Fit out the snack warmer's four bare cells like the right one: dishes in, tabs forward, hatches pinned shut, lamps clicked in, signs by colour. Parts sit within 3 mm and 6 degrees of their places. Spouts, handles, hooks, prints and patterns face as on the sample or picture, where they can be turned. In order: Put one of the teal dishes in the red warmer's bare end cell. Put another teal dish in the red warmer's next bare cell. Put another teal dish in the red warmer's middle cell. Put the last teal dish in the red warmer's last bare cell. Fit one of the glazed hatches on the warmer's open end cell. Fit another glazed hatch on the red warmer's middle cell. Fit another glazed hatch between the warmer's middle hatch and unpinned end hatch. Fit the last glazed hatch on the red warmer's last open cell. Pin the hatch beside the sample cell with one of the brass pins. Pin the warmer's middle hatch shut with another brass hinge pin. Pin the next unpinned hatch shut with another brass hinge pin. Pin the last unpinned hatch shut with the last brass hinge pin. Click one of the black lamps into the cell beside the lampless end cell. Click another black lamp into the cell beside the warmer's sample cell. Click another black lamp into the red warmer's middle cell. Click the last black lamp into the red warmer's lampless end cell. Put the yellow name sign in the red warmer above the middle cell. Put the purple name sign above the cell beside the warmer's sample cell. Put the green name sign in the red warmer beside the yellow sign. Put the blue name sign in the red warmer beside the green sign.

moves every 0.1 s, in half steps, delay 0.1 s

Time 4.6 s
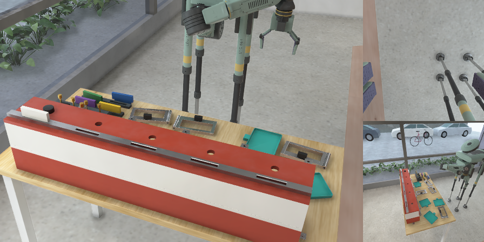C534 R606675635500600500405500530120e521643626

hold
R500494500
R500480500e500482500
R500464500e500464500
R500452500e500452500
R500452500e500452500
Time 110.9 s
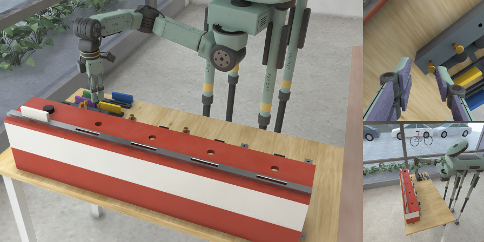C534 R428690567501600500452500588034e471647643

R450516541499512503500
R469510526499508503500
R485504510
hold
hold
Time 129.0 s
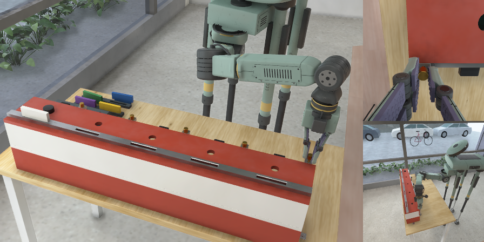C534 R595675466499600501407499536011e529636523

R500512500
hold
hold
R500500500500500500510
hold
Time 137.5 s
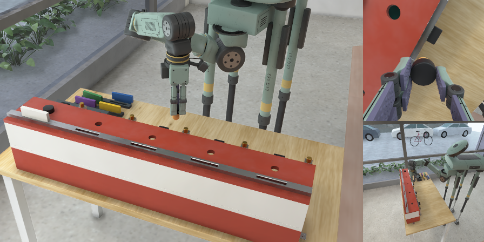C534 R505662503500600501480499598032e471632584

R579502399498434501500
R573508405498438501500
R564514416497446499500
R550518435497458499500
R531520457497472499500
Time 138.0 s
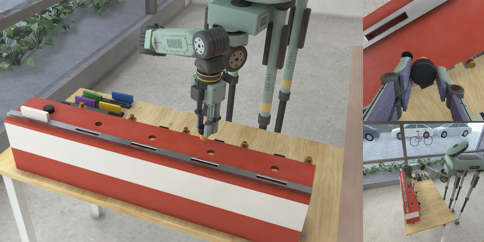C534 R525663479500600501432500573032e484633556

R518520476498484501500
R505514489
hold
hold
hold
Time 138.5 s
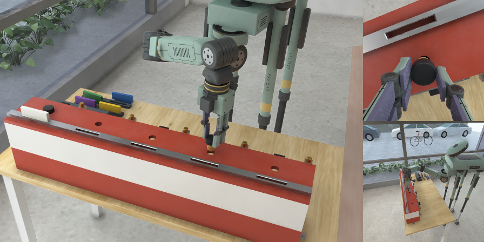C534 R528666475500600500425500566032e488635549

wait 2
R502508503
R503518505
R502530503
R500538500502500499500
R500536500e492510503
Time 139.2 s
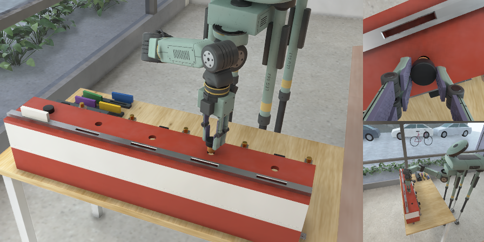C534 R528670475499600500425500566032e486637550

R500532500e493500507
R500522500e495492511
R500520500e497494507
R500520500e498498504
R500524500
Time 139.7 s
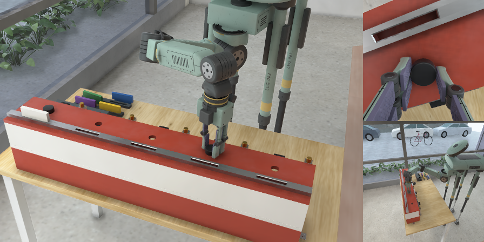C534 R528676475500600500425500566032e485637551

R499526498
hold
hold
R499512498
R500502500502500499510
R500500500502500499509
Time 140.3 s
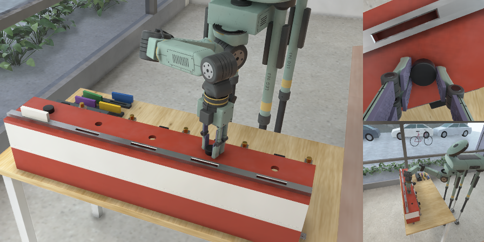C534 R528676475499600500425500566032e485636552

hold
hold
R500496500500500500505
R499486498
R498474501
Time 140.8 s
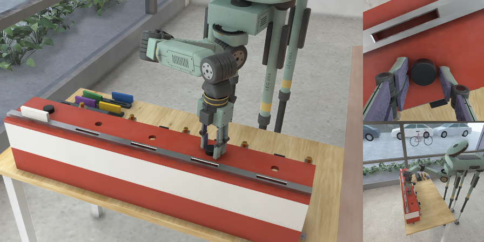C534 R528676475500600500425500566042e485636552

R494464509500504500500
R486460519500512500500
R465468541500526500500
R444480564500540500500
R426494586500552500500
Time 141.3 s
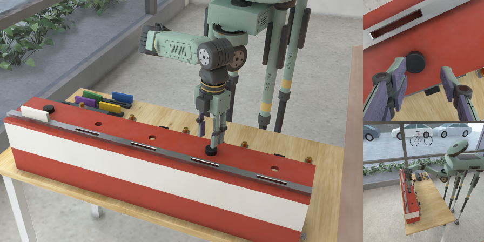C534 R525668480500600500431500573046e484632556

R417502599500558500500
R416510600500562500500
R415516603502564499500
R417522602502562499500
R417526602503562501500
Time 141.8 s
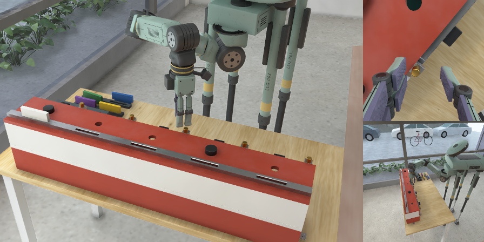C534 R504669504500600499476501597046e471631585

R419530601503562501500
R419532601502564499500e499506626
R420532600500562500500
R420534600501562502500
R419536601503562501500
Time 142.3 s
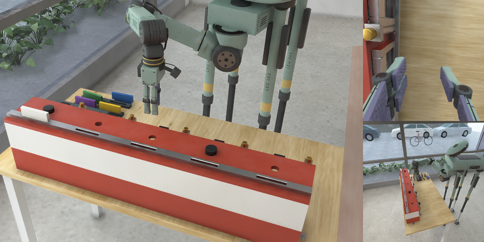C534 R483676530500600499532501595046e468633618

R419538601502562499500
R422538599500560500500
R421540597500562500500
R420540595501562502500
R417542595501564502500
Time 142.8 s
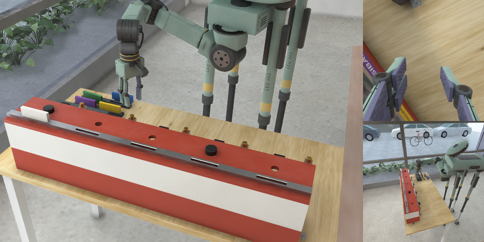C534 R462686557500600499578500563046e475639645

R416544593501566502500
R414548587502566499500
R408554582500570500500
R407556570501570502500
R418554546501564502500
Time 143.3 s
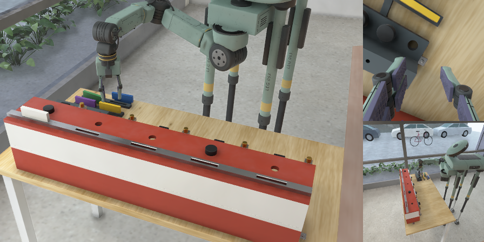C534 R440699580501600500600499507046e482644660

R426550523501554502500
R448538501501538502500
R467524491501524502500
R486510490
hold
